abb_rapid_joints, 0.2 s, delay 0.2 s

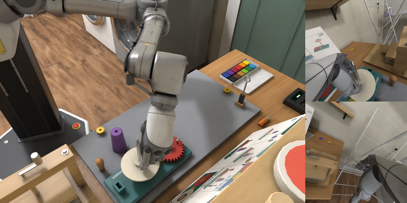R joints 100 43 -64 103 -108 94 -100, 562 7 290, 0 0 -100, 100 0 0, 104, tips 9 -10 133, 25 112 135, 7 113 135, -11 113 131. L joints 22 78 -18 104 89 -55 18, 615 458 100, -6 -32 -94, -98 19 0, 16, tips 15 -28 134, 17 -71 136, 7 -49 67, -11 -47 60. Torso joints 592. Camera 961 406 651, -68 17 -71, 27 96 -3
T_ROB_R: MoveAbsJ [100.3,42.7,-64.2,103.2,-107.6,94.4,-100.1], vmax, fine, tool0;
T_ROB_R: g_MoveTo 103.7;
T_ROB_R: Set_thumb [8.8,-10.0,133.1];
T_ROB_R: Set_index [24.9,112.2,134.9];
T_ROB_R: Set_middle [6.5,112.7,135.3];
T_ROB_R: Set_ring [-11.4,113.1,131.3];
T_ROB_L: MoveAbsJ [22.0,78.2,-17.6,104.2,89.3,-55.3,17.6], vmax, fine, tool0;
T_ROB_L: g_MoveTo 15.7;
T_ROB_L: Set_thumb [14.9,-28.1,134.2];
T_ROB_L: Set_index [16.7,-71.3,135.7];
T_ROB_L: Set_middle [7.4,-48.8,67.4];
T_ROB_L: Set_ring [-10.7,-46.8,60.3];
Set_torso [592.5];

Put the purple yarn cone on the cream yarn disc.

T_ROB_R: MoveAbsJ [100.3,42.8,-64.2,103.3,-107.6,94.4,-100.0], vmax, fine, tool0;
T_ROB_L: MoveAbsJ [18.8,83.7,-10.6,100.8,102.8,-61.8,-3.9], vmax, fine, tool0;
T_ROB_L: g_MoveTo 32.6;
T_ROB_L: Set_thumb [13.4,-16.4,134.2];
T_ROB_L: Set_index [16.7,-84.8,135.7];
T_ROB_L: Set_middle [6.9,-47.9,75.1];
T_ROB_L: Set_ring [-10.6,-43.6,68.6];
